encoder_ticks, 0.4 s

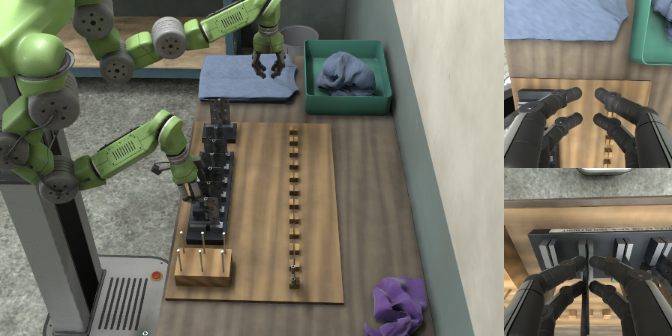R joints -18 -52 71 97 40 -127 -29, 384 -123 104, 27 0 -96, 0 100 0, 3, tips 18 -9 146, 18 10 146, -18 8 146, -18 -9 146. L joints 14 14 84 15 119 144 -72, 566 333 217, 0 7 -100, 100 0 0, 15, tips 19 15 147, 18 -15 147, -18 -15 147, -18 15 146. Torso joints 747. Base. Camera 611 -1375 1369, -4 73 -68, 100 5 -2
1848,1457,2857,3155,2506,605,1715,3,18,-9,146,18,10,146,-18,8,146,-18,-9,146,2204,2203,3002,2217,3400,3690,1227,15,19,15,147,18,-15,147,-18,-15,147,-18,15,146,747,0,0,2048

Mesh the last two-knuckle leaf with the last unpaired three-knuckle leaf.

1849,1449,2874,3156,2516,588,1724,15,18,-15,146,18,16,146,-18,15,146,-18,-15,146,2204,2201,3003,2217,3400,3690,1226,15,19,16,147,18,-15,147,-18,-15,147,-18,15,146,747,0,0,2048
